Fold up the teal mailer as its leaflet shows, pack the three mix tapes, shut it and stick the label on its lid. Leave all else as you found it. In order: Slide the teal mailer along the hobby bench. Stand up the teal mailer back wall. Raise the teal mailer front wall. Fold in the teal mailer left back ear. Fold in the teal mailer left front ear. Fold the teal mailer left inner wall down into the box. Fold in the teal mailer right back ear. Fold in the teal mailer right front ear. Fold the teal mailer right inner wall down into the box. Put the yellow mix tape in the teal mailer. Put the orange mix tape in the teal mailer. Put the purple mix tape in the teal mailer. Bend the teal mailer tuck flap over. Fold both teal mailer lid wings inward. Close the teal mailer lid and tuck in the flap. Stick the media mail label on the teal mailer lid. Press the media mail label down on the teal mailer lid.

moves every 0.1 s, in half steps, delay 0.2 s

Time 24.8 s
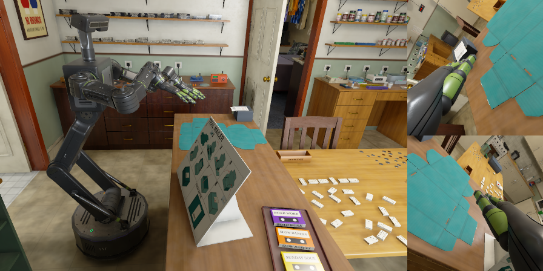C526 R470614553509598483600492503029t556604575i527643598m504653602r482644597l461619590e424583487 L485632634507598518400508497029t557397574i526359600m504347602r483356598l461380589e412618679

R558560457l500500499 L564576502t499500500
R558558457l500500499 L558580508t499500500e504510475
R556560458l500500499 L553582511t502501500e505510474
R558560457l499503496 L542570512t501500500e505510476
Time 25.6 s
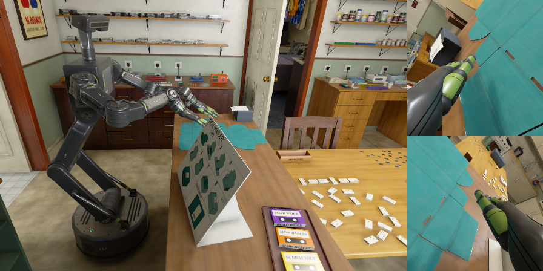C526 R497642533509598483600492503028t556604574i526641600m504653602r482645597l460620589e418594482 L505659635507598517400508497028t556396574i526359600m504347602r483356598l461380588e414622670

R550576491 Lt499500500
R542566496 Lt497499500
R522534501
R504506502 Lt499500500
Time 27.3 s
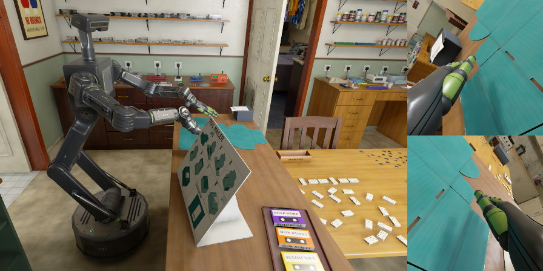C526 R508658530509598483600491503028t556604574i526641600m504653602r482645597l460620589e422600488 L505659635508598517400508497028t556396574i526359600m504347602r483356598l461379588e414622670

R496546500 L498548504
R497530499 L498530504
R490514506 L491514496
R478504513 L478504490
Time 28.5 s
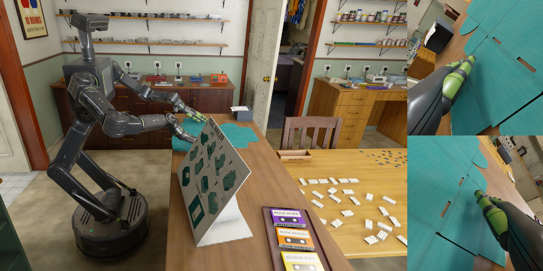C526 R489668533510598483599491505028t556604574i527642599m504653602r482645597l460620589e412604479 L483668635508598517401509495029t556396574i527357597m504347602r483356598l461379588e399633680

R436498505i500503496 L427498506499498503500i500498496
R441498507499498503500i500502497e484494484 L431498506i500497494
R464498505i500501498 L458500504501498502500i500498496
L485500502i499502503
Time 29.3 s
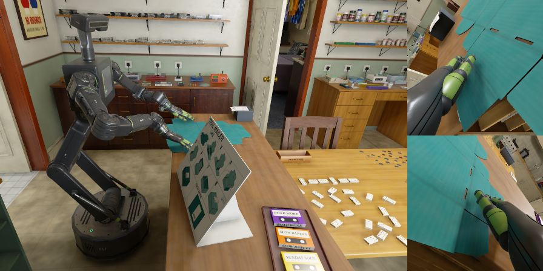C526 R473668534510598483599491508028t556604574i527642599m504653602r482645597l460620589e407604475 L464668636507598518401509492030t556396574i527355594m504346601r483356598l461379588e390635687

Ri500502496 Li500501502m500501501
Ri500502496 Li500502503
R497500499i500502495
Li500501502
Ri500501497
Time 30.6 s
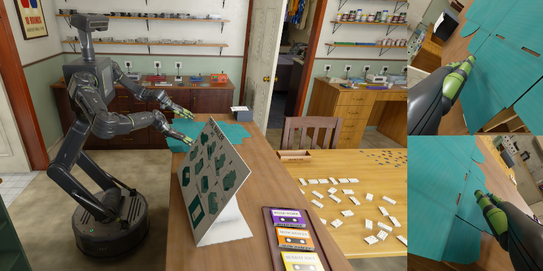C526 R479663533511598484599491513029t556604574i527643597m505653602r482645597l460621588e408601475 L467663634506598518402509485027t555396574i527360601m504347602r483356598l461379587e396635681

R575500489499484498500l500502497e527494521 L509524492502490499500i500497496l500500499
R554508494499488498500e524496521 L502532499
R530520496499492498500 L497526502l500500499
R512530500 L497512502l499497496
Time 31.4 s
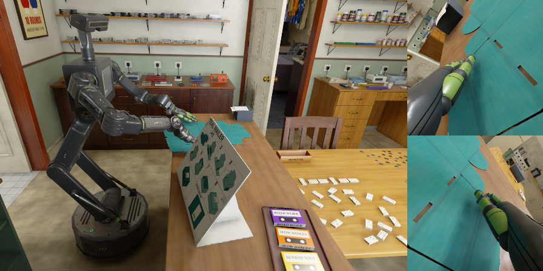C526 R499669529513598485596491527029t556604574i527643597m504654602r482645597l461620589e414602480 L471669631505598519404510473030t555396574i526356597m504346601r483356598l461380589e397637675

Li502500499
R494500501 L495502499i502500498m501501502
R487502505 L490502492i502501499
R479502508 L489502493i502500498m501502502
R470500508500504500500m500499501 L487502501499504503500i502500498
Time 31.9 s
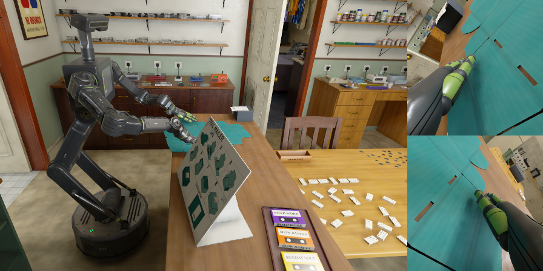C526 R498669529514598485596491527030t556604574i526644596m504654601r482645597l461620589e414602480 L471669631505598519404510473030t555396574i526356596m504345601r483356598l460379588e397638674

R460498507501508502500 L484502509499510503500i502499496
R450498506501510502500i501499502 L483502515499512503500m500502503
R442498508500512500500 L483502519499514503500i501498495
R441498509498512501500i501499502 L483502519499514503500i500500498
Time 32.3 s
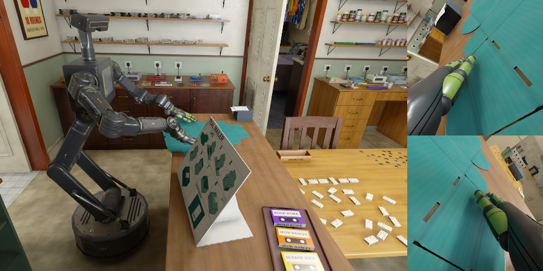C526 R492669531513598485597491523030t556604574i526644596m504654601r482645597l461620589e411603477 L469669631505598519403510477031t555396574i528355594m505345600r483356598l460379588e395637677

R441498509498512501500m500499502e490500492 L485500518499512503500i499503505m499502503e488488530
R445498509500512500500 L486500515499512503500i498505507
R452500510501510502500m500499501 L488500514499510503500i498502505m499503504
R460500507499510503500i501499500m500501498 L487502513499508503500m500504504
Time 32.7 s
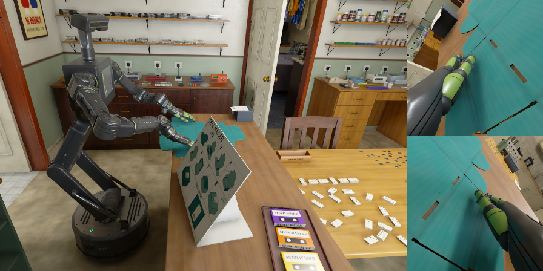C526 R481669532512598484598490515030t556604574i527644596m504654602r482645597l461620589e408604475 L466669634506598518402509485032t555396574i528354592m505344599r483356598l460379588e393636682

R473498505i501499501 L489502509499506503500i499503505m500505505
R486500504i501499500m501500500 L494502506i499503504m500504504
Ri501499501m500499501 Li500502503m500505504
Ri501500499m500499501 Li500503504m500504504
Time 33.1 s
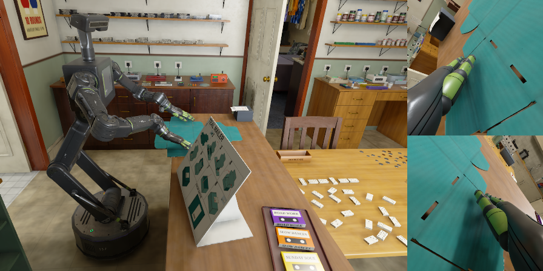C526 R473669534511598483599490508030t556604574i527643597m504654601r482645597l461620589e406605474 L465669636508598518401509492031t555396574i527354594m504346601r483356598l460379588e390635687

R498500501i501499500
R497484502i501500499 L498488504i500504504
R494452501501498502500i501500498 L499456505499502503500
R481444507501488502500i500502496 L505444513499510503500
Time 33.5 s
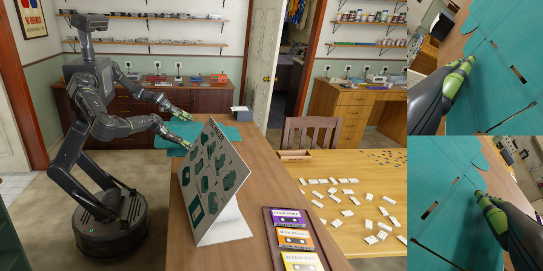C526 R472669534511598483599491508029t556604574i527643598m504653602r482645597l461620588e406605474 L465669636508598518401510492030t555396574i527355595m504347602r483356598l460379588e390634687

R459464513503476501500 L514460524499524503500i500499499m500498498
R443488517505468501500i499503496 L521480532498534501500i500498498m500497497
R441496518506464503500 L526488536498536501500
R444498519506464503500 L529488537498534501500
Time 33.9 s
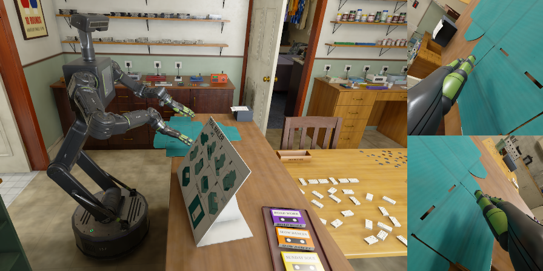C526 R466661536512598486598491520028t556604574i527642599m504653602r482645597l461621588e401600469 L467660640508598517400508505028t555396574i527358598m504349604r483356598l460379588e390629693

R447498520506464503500 L531488537498534501500
R448498519506464503500 L533488536497536502500
R451498520506464503500 L535488535496536500500
R452498521506466503500 L536488534497536499500
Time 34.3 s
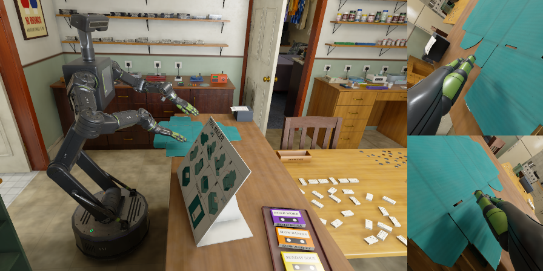C526 R455661540513599494589491546028t556604574i526642599m504653602r482645597l461621588e393596464 L474658647511599513405506531029t555396574i527357597m504347602r483356598l460379588e389621700

R453498523505466501500 L538488533498534501500
R455500522505464501500 L540490532498534501500
R458500523505464504500 L544494527497536499500
R460500526505466504500 L552504521498536497500
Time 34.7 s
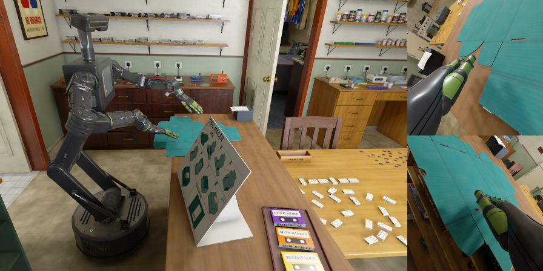C526 R446661544512599501576490564028t556604574i526642599m504653602r482645597l461621588e390594462 L481656653513599509415506552029t555396574i527357597m504347602r483356598l460379588e391617702

R461500528506464503500 L561516513499536494500
R462502530506464503500e513488502 L566526510500536493500
R464502530505466501500e517494506 L567528507500534493500
R472510523504474502500e518500508 L557530506500530493500
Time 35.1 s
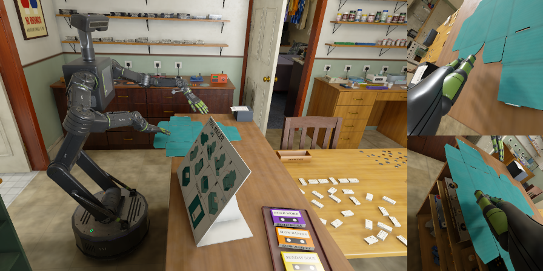C526 R436661551508599509553488584028t556604574i526642599m504653602r482645597l461621588e390592462 L495658658516599503434509575029t555396574i527357597m504347602r483356598l460379588e402615694

R484532512504486502500e514512508 L536534506499520494500
R493546504 L517530506498510497500
R496552500500500500500 L505516504
R497542499 L501504486501502497500
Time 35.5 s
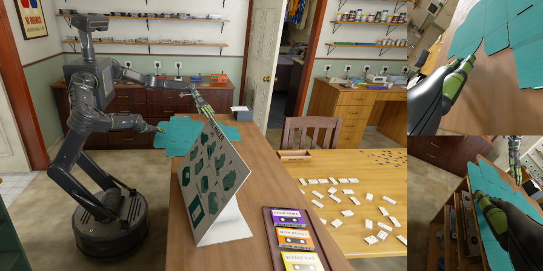C526 R432665555506599512540486591028t556604574i526642599m504653602r482645597l461621588e392593463 L506665658520598498449512585029t555396574i527357597m504347602r483356598l460379588e412614683

L503502454500502496500
R498504501r500499501 L507504426497502495500
Rm500499501 L511506417496502493500
Rr500499502 L511506419496504493500
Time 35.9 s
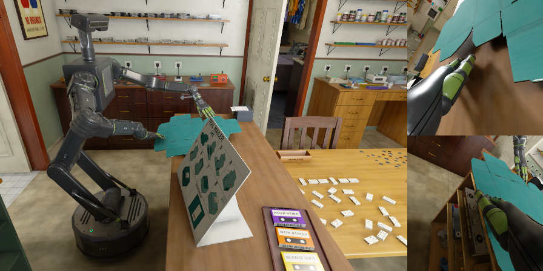C526 R432673555506599513540486591029t556604574i526642599m504654601r482645597l461621588e393597464 L507668652522597497452514586029t555396574i527357597m504347602r483356598l460379588e414616678

L510506418493508492500
R499488503 L507504433494508494500
R502468503502502499500 L501500467e509498483
R505452504502504499500r500500499
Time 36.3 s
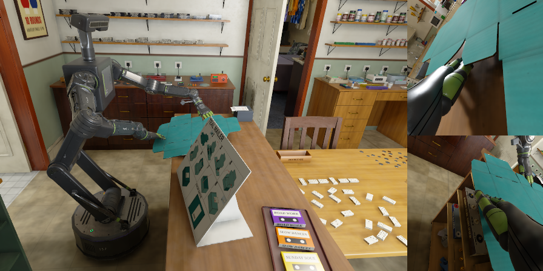C526 R432673555506599513540486591028t556604574i526642599m504653602r482644598l461621588e393596464 L510669634527596492456520588029t555396574i527357597m504347602r483356598l460379588e416618670

R506446506502506499500r500501499
R517456513503506498500
R543478526505506497500
R561496536507508496500
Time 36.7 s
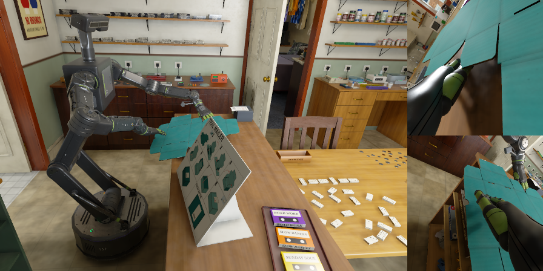C526 R434663556507599514543484589028t556604574i526642599m504653602r482645597l461621588e392593463 L510669632527596491457520588029t555396574i527357597m504347602r483356598l460379588e416618670

R568500541507508496500 Lm501499499
R568500541509508495500
R568500541509508495500e548520539
R552500532507506496500e539510530
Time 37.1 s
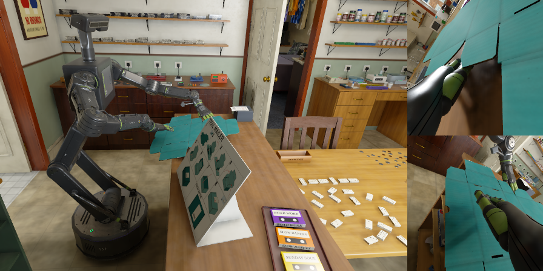C526 R447662564510598518547479586028t556604574i526642599m504653602r482645598l461621588e402598469 L511670632527596491457520588029t555396574i527357597m504347602r483356598l460379588e416618670

R526498517e519508517 L496498500
R505498504e505504504 Lm500500501
Re501502502
Lm499501501
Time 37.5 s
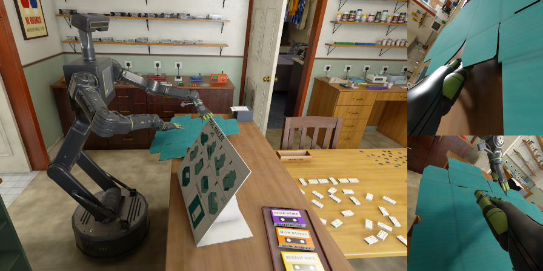C526 R457663569513597522549475583028t556604574i526642599m504653602r482645598l461621588e407600473 L511669632527596491457520588029t555396574i527357597m505346601r483356598l460379588e416618670

hold
hold
R499516494501508497500
R499534487502516496500
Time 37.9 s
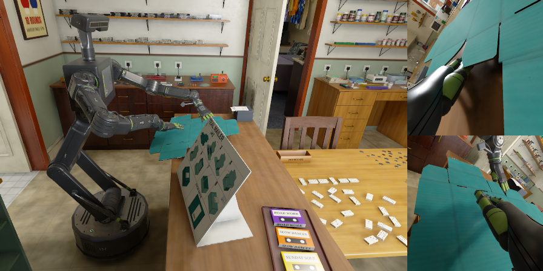C526 R457663569513597522549474583028t556604574i526642599m504653602r482645598l461621588e407600473 L510670632527596491457520588029t555396574i527357597m504347603r483356598l460379588e416618670

R498542489503514498500 Lm500499499
R500538496
R498538501
R498538501m500499501r500501499 L497498499497502499500
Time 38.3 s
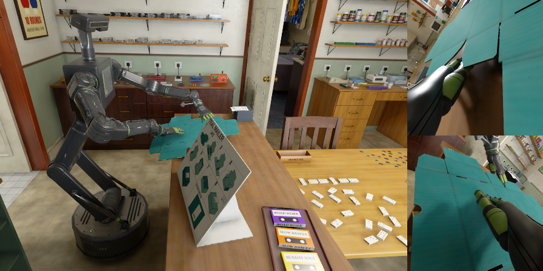C526 R457671567516596523556472578029t556604574i526642599m504654601r482646597l461621588e403607473 L510669632527596491457520588029t555396574i527357597m504346602r483356598l460379588e416618670

R496528500i500501498m500499502r500500499 L494496482497508499500
Ri500496504m500499502l499502497 L490496464496512500500
R496514500i501499500m501497504r500498502 L489496453494516501500m501499499
Ri501496504m501496505r501498503l500502497 L488498449494516501500t501501500i500499499
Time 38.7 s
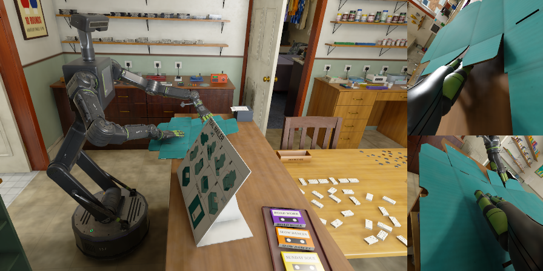C526 R458674567519595525555469577031t556604574i526644596m504657598r482647595l460622587e401610473 L509670628526596488461522589029t555396574i526357598m504347602r483356598l460379588e417618668

Ri501500499r501497503 L490496448495516499500m501499498
Ri501500499m501495506r501498501l500502496 L487494447496518500500i501499498m500500499
Ri501500498l500499500 L482492453500518512500t499500500
Ri500496502r500497502 L476486463505516520500t503501500m500500501
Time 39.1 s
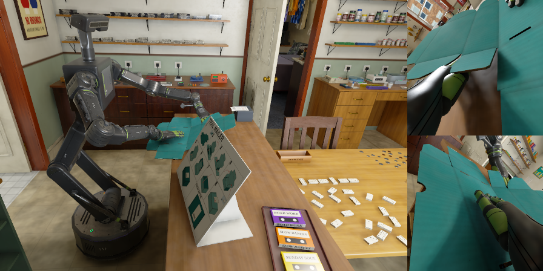C526 R458674567519595526555468577030t556604574i527644597m505655600r483646596l461622587e401611473 L508670620524595482469525592030t555396574i526357598m505346601r483356598l460379588e419618663

Ri500499498m500494506r500495504l499501498 L472478477508514521500m500501501
Ri500499499m499494507r499494506 L467474483508512521500m500501501
Ri499500497m499493508r499494506l499501498 L459472485506506515500t505500498
Ri499499501m499494508l498501498 L452470486509504507500t508501497l500500499
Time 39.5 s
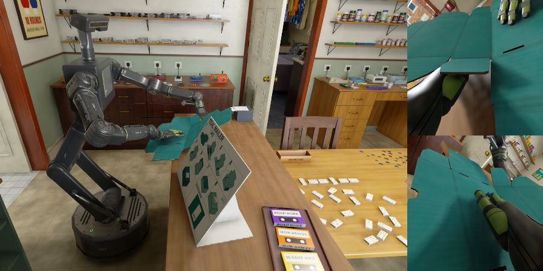C526 R458673567521594527554466577030t556604574i528643596m505656599r483646594l461622586e400611473 L501668615506598483476518595029t549396576i527356596m504347602r483356598l460379587e424611656

Ri499499502m499492509r498494507l498501498 L443470490510502501500t509501497i500500501e468524572
Ri500500502m498492509l498501498 L437468488510500501500l500500499
Ri500500502m497491510r497495507l498501497 L437474491510498501500t511502496l500497496
Ri500500501l498501497 L442484497510498501500
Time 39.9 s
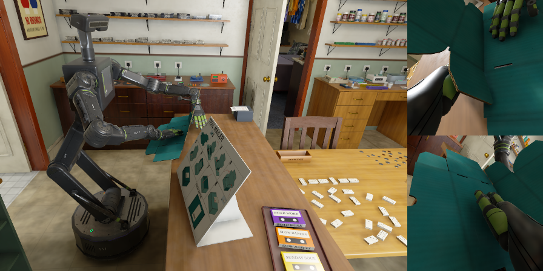C526 R457674567521594527553466578030t556604574i527642597m507655600r484646595l461623586e400611473 L491662614502599489475511596028t550395575i527356596m504347602r483356598l461381590e418616669

Ri500499501m495492509r497498503l499502497 L472494500508498502500t511503498
Ri500499502m494492509r497497504l500502497 L516498500503500501500t513504499
Ri500500501m494492508 L548500502499502498500t513504499
L556500504499500498500t510504499
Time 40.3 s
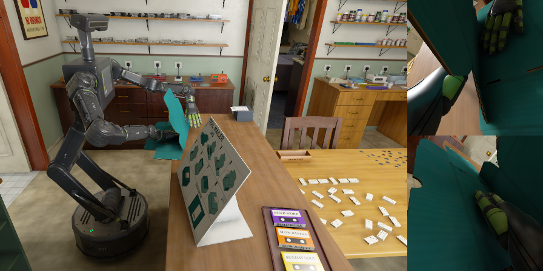C526 R457674567520595526554467578030t556604574i527644596m507655601r482645598l460622586e401610473 L487660613501600494472506596028t554395573i527356597m504347602r483356598l461380588e416616673

Ri500499502m494492507r498497504 L548498511499496498500l499498497
Ri500499501m494491509 L539496519501490497500
Ri501500500r499497503 L538494533501490497500t505503501
Ri500499500r500497504 L543496549t503502502
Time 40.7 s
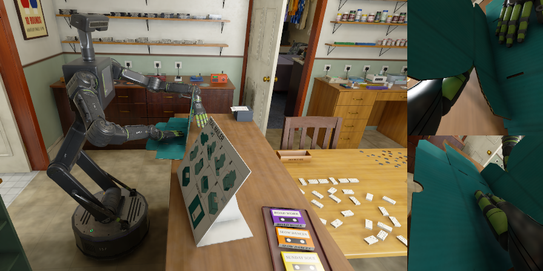C526 R458674567519595526554468578030t556604574i526644596m505654601r481645598l460622586e402610474 L498660615501600493469507595032t563398572i527356597m504347602r483356598l461380588e421611664

Rr501497504 L530496563499498498500t501501502
Ri500499501m495491509r501498502 L509492578500496500500t498500501
Ri500499502r501498502 L494488592502492499500t492497501
Rr502498502 L486486594502490499500t492496500
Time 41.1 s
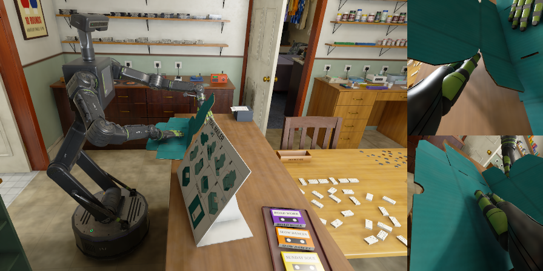C526 R458674567519595525554468578030t556604574i527644596m504654601r481644598l460622586e402610474 L504659628502600493465507594033t564400574i527356597m504347602r483356598l461380589e424606662

Rr502498501 L486490575500492500500t493497500
Rm495491509 L494494536
Rm496491509r503499500
Rr503499500
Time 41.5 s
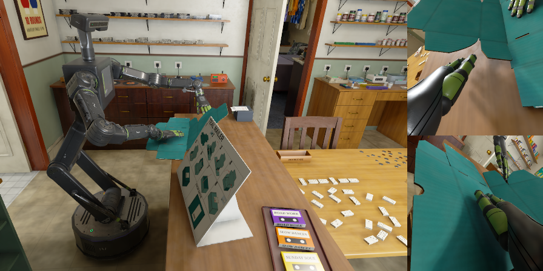C526 R458674568519595525554468578029t556604574i527644597m504653602r481644599l460622586e402610474 L502657643503600493460507592030t556396574i527356597m504347602r483356598l461380589e421607672

Rr503499499
Rr503500498
R496508498i500499500r503501497 L492496507
R496476498r502499499 L478488538e480500542
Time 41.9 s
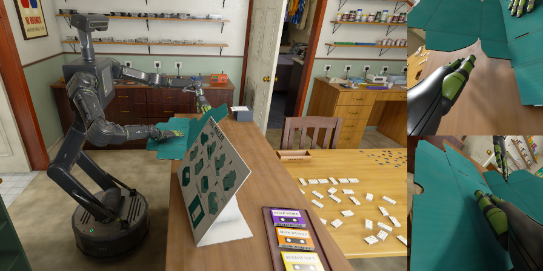C526 R458674567519595525554468578030t556604574i527644597m504654601r483644597l460622586e402610474 L502657643502600493460507592030t555396574i527356597m504347602r483356598l461380588e421607672

R492446495r500499500 L459478568503500501500
R468448493502506503500r499498503 L442468567501498502500
R439470487510512501500i500501500m502505496r498499502l500502498 L428464543500494500500
R422486481514514501500m504508492r499499502 L417462512500490500500
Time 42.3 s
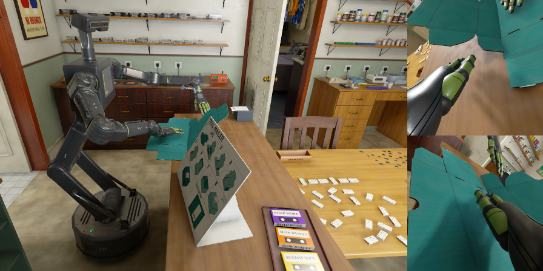C526 R455667566517595524556470577025t556604574i527643597m500645610r484643597l460622586e400606471 L496654654502600495460506591030t555396574i527356597m504347602r483356598l461380588e413608685

R420490478518514499500r499500501 L407460488500488500500
R422492478518514499500m502503496l500501498e420504471 L405458477498486501500
R424494482518514499500r500502499e427496475 L407460476498486501500
R434498490519514496500l500499500e431504485 L410462477498486501500
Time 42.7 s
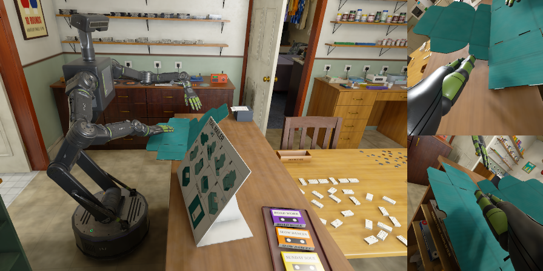C526 R441665563521592532563462568029t556604574i527644597m504652603r483643599l460624584e387609465 L479646655503600495453506588030t555396574i527356597m504347602r483356598l461379588e400610699

R446502499520516491500l500499501e430522495 L413464479497488502500
R458504508522516487500e425542507 L444474487498492501500
R465508516523516484500e413562521 L478490494
R471510517524518481500e399570534 L496498498498500501500
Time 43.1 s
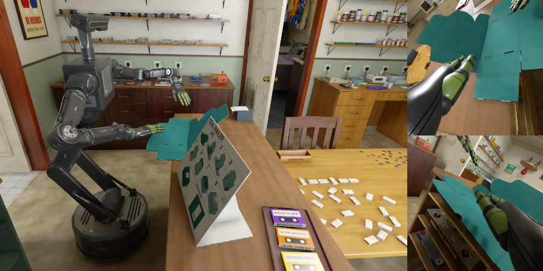C526 R427664563531584544568448552029t556604574i527644597m504653602r483645598l460623584e367613463 L460638650504600495444507583030t555396574i527356597m504347602r483356598l461379588e384607711

R474508515524518481500
R475502512518516480500
R476496510512514477500
R478482506506510471500 L500498500
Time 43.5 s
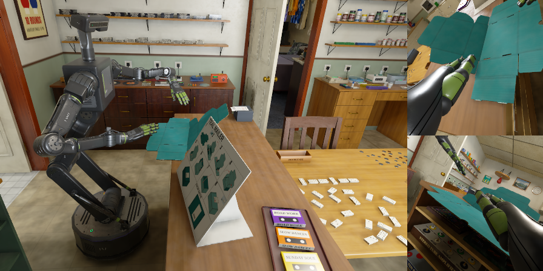C526 R423665566548571551565432533029t556604574i527644597m504653602r483645598l460623585e345626472 L460638650503600494444507582030t555396574i527356597m504347602r483356598l461379588e383607711

R480474502499508466500
R484472500496508465500
R484474500495508468500
R488482500497504479500
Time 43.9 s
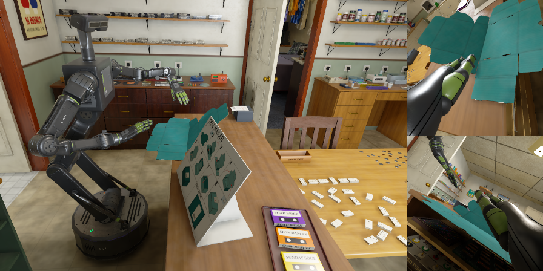C526 R420661567565559548552419529029t556604574i527644597m504653602r483645598l460623585e341627474 L460638650503600494444507583030t555396574i527356597m504347602r483356598l461379588e384607711

hold
hold
R500498500
hold
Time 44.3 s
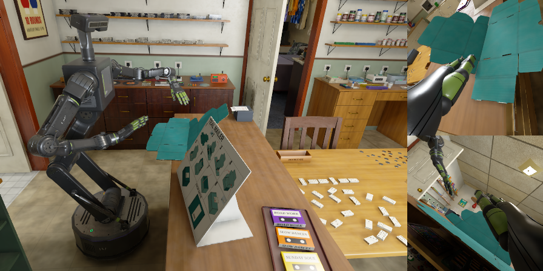C526 R418658566573551545542414529029t556604574i527644597m504653602r483645598l460623585e341628474 L460638650503600494444507583030t555396574i527356597m504347602r483356598l460379588e384607711

hold
hold
R499500498 L499498498
hold
Ll500500499
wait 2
Rt502499501i500499501 Ll499497496
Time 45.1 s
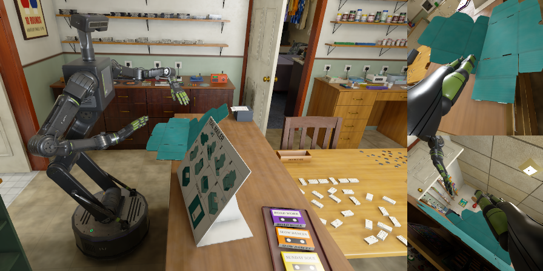C526 R418658566573551545542414529029t556604574i527644597m504653602r483645598l460623585e341628474 L460638650503600494444507583030t555396574i527356597m504347602r483356598l461380588e384607711

Rt517483510i498491509m500495505r500498501l500500501
Rt522455528i496482517m500483514r501490509l502497504
Rt503427543i495473521m500468520r503482515l505492510
Rt461411541i496475517m500466517r504469520l509486514
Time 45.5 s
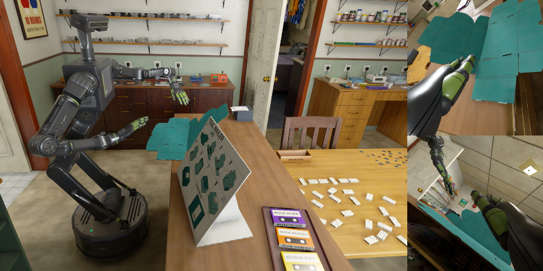C526 R418658566573551545542414529038t572587585i525635606m504646608r483641601l461623586e341628474 L460638650503600494444507583030t555396574i527356597m504347602r483356598l460380588e384607711

R499498498t444430524i498480511m500471509l509485513
Rt453457505r502482508l506490508
Rt477479497
Rt490490497
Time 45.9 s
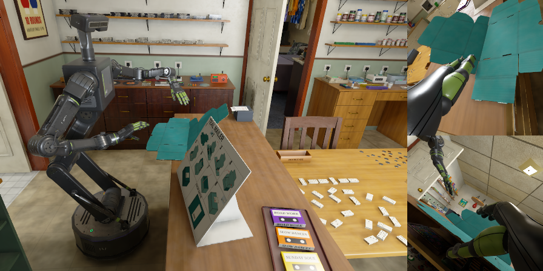C526 R418658566573551545542414529095t525497626i521607624m504608625r487610621l471606601e341628474 L460638650503600494444507583030t555396574i527356597m504347602r483356598l460379588e384607711

R503502498501500497500t495505500i500491501m500489500r500488500l501492504
R512508497501500490500t498513501i500488501m500488500r500487500l501491505
R519514496503500485500t499515501i500488500m500488500r500489500l501493504e513518511
R521516492504500484500t500512500i500490500m500488500r500489500l501488504
